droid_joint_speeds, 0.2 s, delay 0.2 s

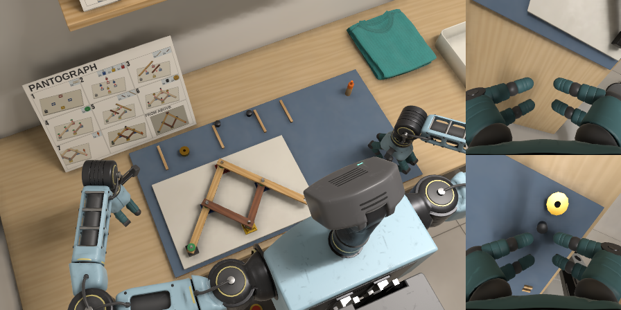R joints 91 100 -112 136 -106 75 14, 294 -351 861, 0 0 -100, -91 -41 0, 24, tips 19 -20 109, 19 20 109, -19 20 109, -19 -21 109. L joints 91 85 -91 108 -90 90 -133, 415 412 958, 0 0 -100, -91 -41 -1, 24, tips 19 20 109, 19 -20 109, -19 -20 109, -19 20 109. Torso joints 689. Base. Camera -139 309 2242, 41 -16 -90, -39 -92 -1

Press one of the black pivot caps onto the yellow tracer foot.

[-0.06, -0.04, -0.04, -0.04, -0.07, -0.09, 0.02, 0.79, 0.000, 0.000, 0.000, 0.000, 0.000, 0.000, 0.000, 0.000, 0.000, 0.000, 0.000, 0.000, 0.00, 0.00, 0.00, 0.00, 0.00, 0.00, 0.00, 0.78, 0.000, 0.000, 0.000, 0.000, 0.000, 0.000, 0.000, 0.000, 0.000, 0.000, 0.000, 0.000, 0.000, 0.000, 0.000, 0.00]
